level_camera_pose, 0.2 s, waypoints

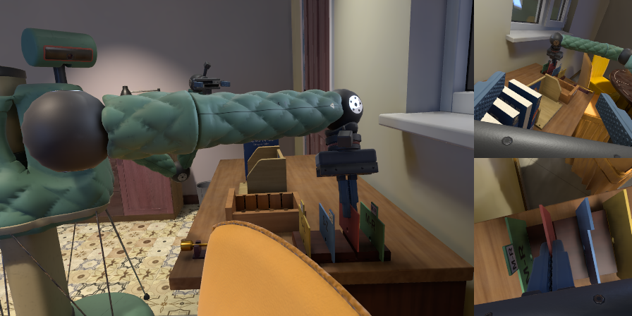R 209 249 591, -2 94 -35, -100 0 4, 2. L -90 -32 1353, 44 7 -90, -90 -3 -44, 110. Base. Camera 337, -1 21 98, 100 7 0
R552562398498594465400500504002 L477492588544507410410497456110 B500500500

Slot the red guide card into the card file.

R551551399499594465400500504000
